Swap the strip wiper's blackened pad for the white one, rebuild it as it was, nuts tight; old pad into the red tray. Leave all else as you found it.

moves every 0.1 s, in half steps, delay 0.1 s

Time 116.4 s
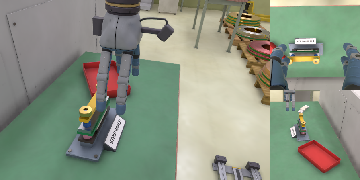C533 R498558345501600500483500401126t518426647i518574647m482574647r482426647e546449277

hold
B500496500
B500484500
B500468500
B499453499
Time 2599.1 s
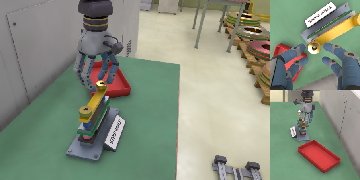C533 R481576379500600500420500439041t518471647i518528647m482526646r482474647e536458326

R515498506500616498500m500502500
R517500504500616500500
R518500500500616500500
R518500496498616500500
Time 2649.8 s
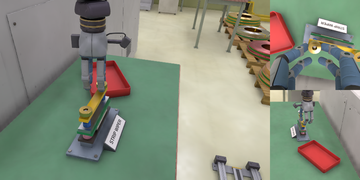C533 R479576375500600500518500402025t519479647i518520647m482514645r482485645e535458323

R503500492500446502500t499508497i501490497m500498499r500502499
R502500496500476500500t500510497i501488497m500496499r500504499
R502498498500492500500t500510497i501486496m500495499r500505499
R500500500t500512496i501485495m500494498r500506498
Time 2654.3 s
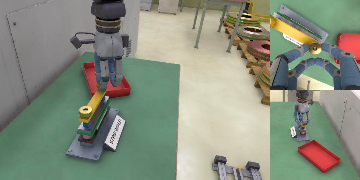C533 R487576378500600500459500591024t519481646i518520646m482506642r482493642e540456324

R489500511500398500500
R487500510500392500500
R485500508500392500500t499510497i500484494m500499500r500501500
R485500508502392500500t498509497i500485495
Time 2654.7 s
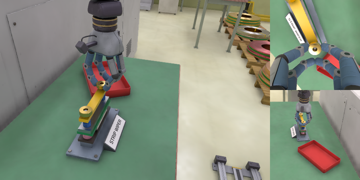C533 R485576379500600500407500537023t520481646i518520647m482506642r482493642e538457325

R484500502502392500500i501486495
R484498500502392502500t499509497i501488496m500501500r500500501
R484498498500392502500t499508497i501489496r500499500
R485500494500392500500i501489496r500499500
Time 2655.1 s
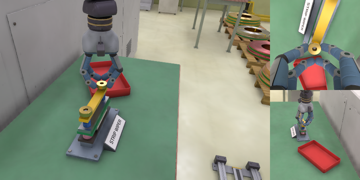C533 R482576380500600500407500464024t519480646i518520646m482507642r482492643e536458326

R485500492502392500500i501489496m500501500r500499500
R488500487502392502500t499510497i501488496m500499500r500501500
R492500485502392502500t499512496i501485495m500497499r500503499
R492500487500392502500i501485495m500496499r500504499
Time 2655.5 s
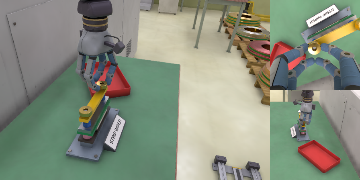C533 R480576378500600500448500414024t519479646i518519646m482508642r482492643e535458325

R496500484500392500500t499510497i501487496m500499500r500501500
R500500484500392500500t499511496i501486495m500499499
R500500484502402500500i501487496
R505500487502420500500t499509497i501489496m500501500r500499500
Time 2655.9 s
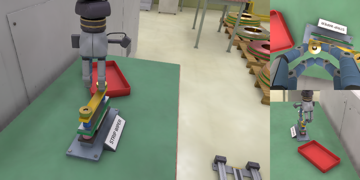C533 R479576375500600500529500404024t519480646i518520646m482507642r482493643e536457323

R503500492500446502500i501488496
R499500494500474500500i501488496
R500498498500492500500t500511497i501488496m500499500r500501500
Ri501487496
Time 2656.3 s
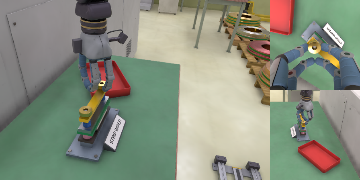C533 R480576373500600500558500418024t519479646i518520646m482507642r482492643e536457322

Rt500511496i501487496
R500500500500504500500t499505498i501493498
R500500502500510500500t499500500i500499500m500501500r500499500
R498500502500520500500t500499500i500501500
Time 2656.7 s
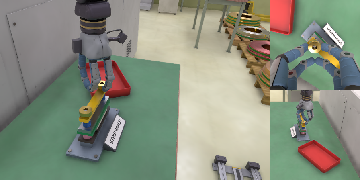C533 R480576373500600500557500418025t519479647i518520646m482507642r482492643e536457322

R496500504500534500500m500502500r500498500
R497500508498558500500t500499500i500501500m500502500r500498500
R498500514498588500500m500502500r500498500
R500500516498608500500t500495500i500505500m500506501r500494501
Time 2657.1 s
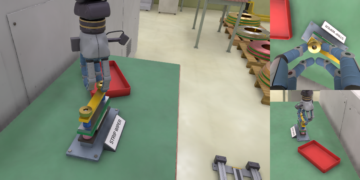C533 R479576374500600500536500407028t519477647i518522647m482509642r482491643e536457323

R500500516500616500500t500493500i500507500m500514503r500486503
R504500518500616498500t500495499m500515503r500485503
R508502517498616498500i500503500m500513503r500488503
R512502515498616500500t500501500m500508502r500493501
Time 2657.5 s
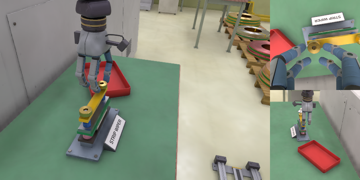C533 R479576378500600500451500413041t519471647i518528647m482522645r482478646e535458325

R513500511500616500500t500501500
R515500506500616500500r500498500
R517500504500616500500
R518500502498616500500m500501500r500499500
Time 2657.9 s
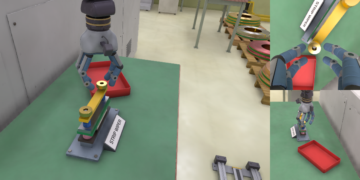C533 R482576380500600500403500476040t519472646i518528647m482527647r482473646e537458326

R518500500498616500500
R516500496498616500500
R515500490500616498500
R513500488500616498500
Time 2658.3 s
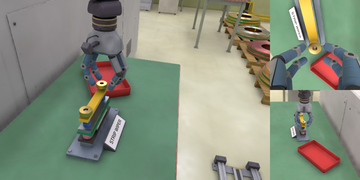C533 R486576380500600500416500554040t519472646i518528647m482528647r482472646e539457325

R511500487500616500500
R506500485498616500500
R504500481498616500500
R500500482498616500500
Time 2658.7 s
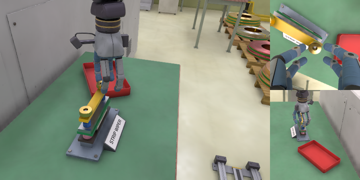C533 R488576377500600500471500596040t519472646i518528647m482528647r482472646e540456323

R498500482500616500500
R494502485500616500500
R490500485500616500500
R486500487498616500500
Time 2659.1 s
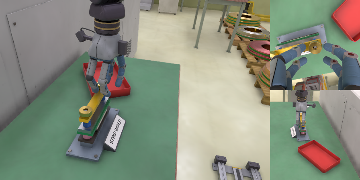C533 R487576373500600501559500581040t519472646i518528647m482528647r482472646e540455321

R485500490498616500500
R483500494498616500500
R483500496498616500500
R484500500498616500500
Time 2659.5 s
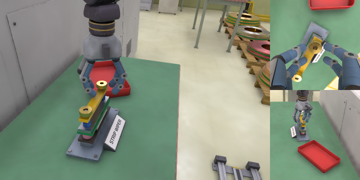C533 R484576371500600500599500513040t519472646i518528647m482528647r482472646e538455321

R484500504500616498500
R487500506500590498500
R492500503500548500500
hold
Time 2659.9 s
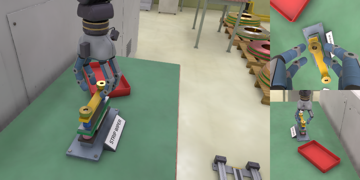C533 R481576372500600500587500450040t519472646i518528647m482528647r482472646e537456321

hold
hold
Rt500503500i500496500m500496500r500503500
Rt500507500i500495500m500495500r500507500
Rt500505500i500495500m500495500r500505500
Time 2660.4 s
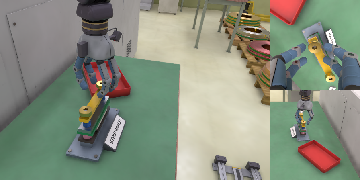C533 R481576372500600500583500445039t519473646i518527647m482527647r482472646e537456321

Rt500505500i500495500m500495500r500505500
Rt500504500i500495500m500495500r500505500
Rt500501499i500498499m500498499r500502499
Rt500505498i500492497m500493497r500507498
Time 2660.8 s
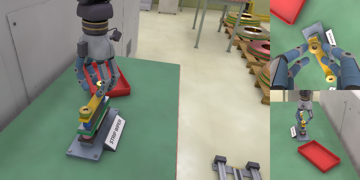C533 R481576372500600500583500445027t519479647i518522647m482520647r482480646e537456321

Rt500509496i500486494m500488495r500512495
Rt500511496i500484494m500486495r500513495
Rt500512497i500484495r500511497
R500500500500496500500
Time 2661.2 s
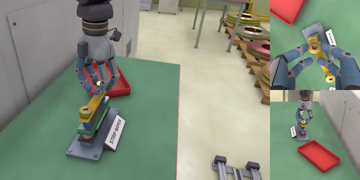C533 R481576372500600500583500445025t519479646i518520646m482509642r482491642e537456321

R502500498500486500500r500503500
R504500498500470500500i500484495
R508500497500450500500
R512500497500426500500
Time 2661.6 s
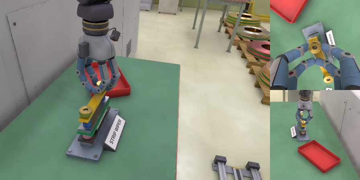C533 R481576372500600500589500454024t519480646i518520646m482507642r482494642e537456321

R516500498500402500500t499510497i500486496m500500501r500499500
R516500500502388500500t499509497i500487496
R516500502502382500500i500487496m500501501r500498501
R517500506502380500500t499508497i500489497m500502501r500497501
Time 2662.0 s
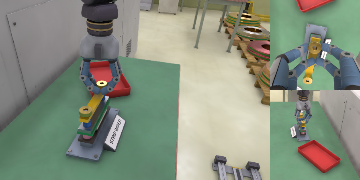C533 R484576371500600500597500524024t519480647i518520646m482508643r482492642e539455321

R514500513500380500500t499507497i500490497m500503501r500497501
R510500517500380500500t500505498i500490497m500504501r500496501
R508500517500382500500
R508500515500382500500t500508497i500487495m500499499r500501499
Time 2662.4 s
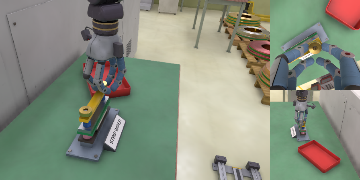C533 R487576374500600500548500588025t519480646i518521647m482511643r482489643e540455322

R502498516500382502500t499511496i500484494m500494498r500506498
R498498516502380502500i500483494
R498500516502380500500t499512496i500482494m500494498r500506498
R492500515502380500500
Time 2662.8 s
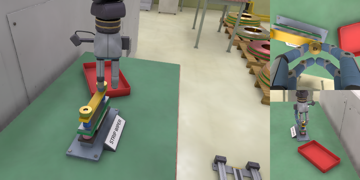C533 R487576377499600500468500595024t519480646i518520646m482507642r482493642e540456324

R492500515500380500500i501483494r500502499
R487500512500380500500t499510497i501484495m500499500r500501500
R485500508502382500500i501485495r500500501
R483498506502382500500t499509498i501487496m500501501r500499501
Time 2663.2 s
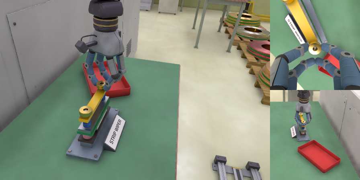C533 R485576379500600499413500549023t519481646i518520646m482507642r482493642e538457325

R482500504502380500500t499508497i501488496m500502500r500498500
R482500500502380502500t499507498i501490497m500503501r500497501
R482500498502380502500t499506498i501493498m500505502r500495502
R485500490500382500500t499505498i501494498m500506502r500494502
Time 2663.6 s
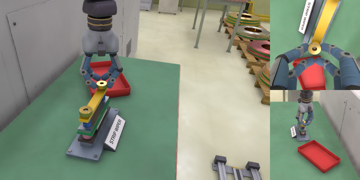C533 R482576380500600500408500460024t519480647i518520647m482509643r482491643e536458325

R485500490502382500500t499506498i501493498m500503501r500497501
R490500485502380500500i501494498m500502500r500498500
R492498483502380502500t499509497i501490497m500497499r500503499
R496500480500382500500t500512496i501485495m500492497r500508497
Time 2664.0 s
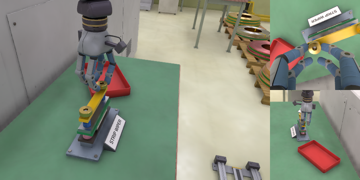C533 R479576377500600501468501405025t519479647i518520647m482513644r482487645e535458324

R500500482500382500500t500513495i501483494m500491496r500509496
R500500484500394500500i501484494m500493497r500507497
R505498487500414500500t499511496i501486495m500499499r500502499
R501500492500444500500t499510497i501488496m500501501r500499501
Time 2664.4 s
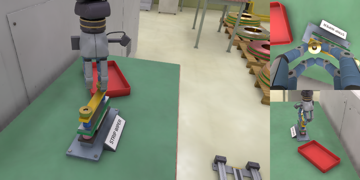C533 R480576374500600500542500409024t520480647i518520646m482507642r482493642e536457323

R499500494500474502500i501489496m500502501r500498501
R500500498t499509497i501489497
R500500498500500500500i501490497m500502501r500498501
Rt499509497i502491497r500498501
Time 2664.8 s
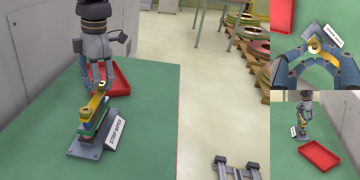C533 R480576373500600500558500418024t519479647i518520646m482508643r482492643e536457322

Rt499508497i502491497m500502501
R500500500500504500500t500504499i501495499m500501500
R498500500500510500500t501500500i500499500m500499499r500501499
R498500502500520500500t500499500i500501500m500499499r500500499
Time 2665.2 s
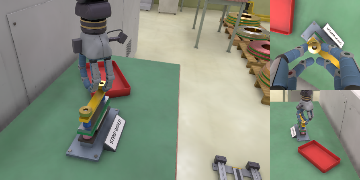C533 R480576373500600500557500418025t519479647i518520646m482510643r482490644e536457322

R496500504500536500500m500500499
R497500508500560500500t499500500i500501500m500501500r500498500
R498500514498588500500t500499500i500501500m500502501
R500500516498608500500t500496500i500505500m500506501r500494501
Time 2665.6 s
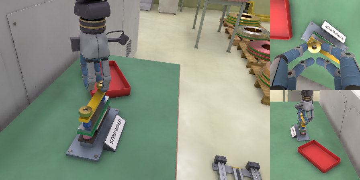C533 R479576374500600500528500404028t519477647i518521647m482509642r482490643e535457323

R500500518498614500500t500492499i500508500m500514503r500486503
R504500516500616500500t500495499i500506500m500515503r500486503
R508502517500616498500t500498500m500512503r500488503
R512500515500616498500t500501500m500507501r500493501
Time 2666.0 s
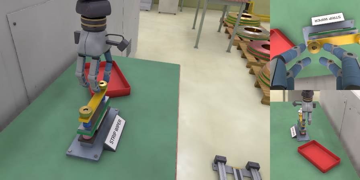C533 R479576378500600500451500413041t519471646i518528647m482522645r482478646e535458325

R514500513498616500500m500504501
R515500508500616500500r500498500
R517502504500616500500
R516500500498616500500
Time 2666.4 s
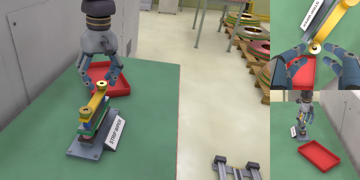C533 R482576380500600500403500476041t519472647i518528647m482527647r482473646e537458326

R518498498498616500500
R516500496498616500500
R515500492500616500500
R513500488500616500500
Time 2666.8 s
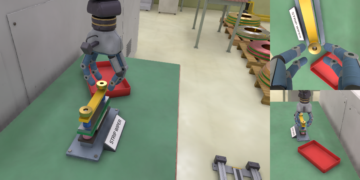C533 R486576380500600500416500554041t519472647i518528647m482527647r482473646e539457325

R511500487500614500500
R509502487498590500500
R503500492498548500500
R500500498
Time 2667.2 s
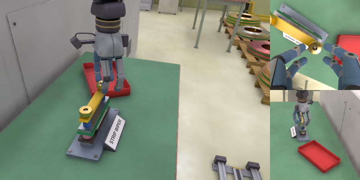C533 R488576377499600500470500595041t519472647i518528647m482527647r482473646e540455323

hold
hold
Rt500503500i500496500m500496500r500503500
Rt500507500i500495500m500495500r500504500
Ri500495500m500495500r500504500
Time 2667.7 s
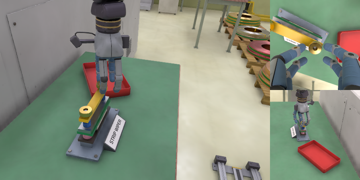C533 R488576377499600500472500596040t519472647i518528647m482527647r482473646e540456323

Rt500505500i500495500m500495500r500504500
Rt500505500i500495500m500495500r500504500
Ri500495500r500504500
Rt499500500i500500499r500504501
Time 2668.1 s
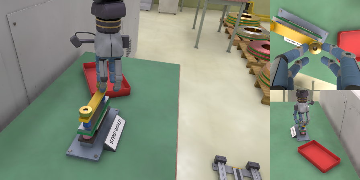C533 R487576377499600500472500596027t519479647i518522647m482520647r482478646e540456323

Rt500504499i500493498m500494498r500504499
Rt500509496i500486495m500489495r500510496
Rt500512495i500481493m500485493r500514494
R500500500500496500500m500489495
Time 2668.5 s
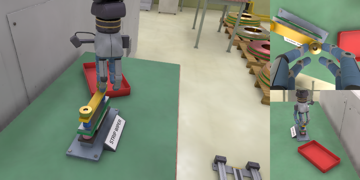C533 R487576377499600500472500596025t519480646i518521647m482512644r482486644e540456323

R500498502500486500500t500512496i500481494m500493498
R498498504500470500500r500503499
R497498508502450500500
R495500511502428500500
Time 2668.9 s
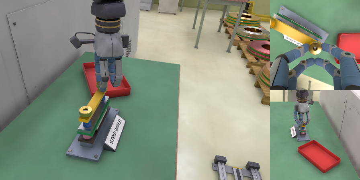C533 R487576378500600500458500591024t519481646i518521647m482505642r482492642e540456324

R493500511502410500500t499510496i500485495m500500501r500500501
R489500511500398500500t499509497i500488496m500502501r500498501
R485500508500394500500t499508498i500489497m500503502r500497502
R485500508502394500500t499507498i500491497m500504501r500496501
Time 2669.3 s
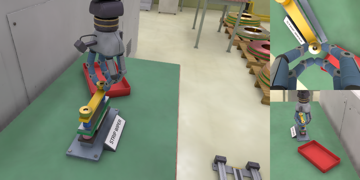C533 R485576379500600500413500549024t519480646i518520647m482506643r482491643e538457325

R485498506502396500500t499506498i500492498m500505502r500496501
R484500500500396500500t499505499i500495499m500506502r500494502
R484500500500394500500r500496501
R485500494500394502500t499507498i500494498m500501500r500499500
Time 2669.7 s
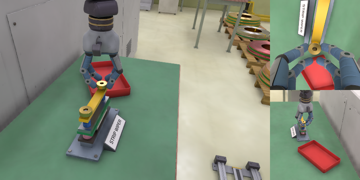C533 R482576380500600500402500478025t519479647i518521647m482512645r482486645e536458326

R485500492502394502500t500506498m500501500r500499500
R487498489502396502500
R488500487502396500500t500507498i500493498m500499500r500501500
R492500485500394500500t499509497i500491497m500497499r500503499
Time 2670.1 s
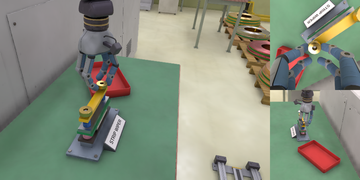C533 R480576379500600500435500424025t519479647i518520647m482513645r482485645e536458325

R492500485500394500500t499511496i501489496m500494498r500506498
R498500484500396500500t499509497i501491497m500497499r500503499
R500500484502396502500i501490497m500498499
R502500484500404502500i501490497
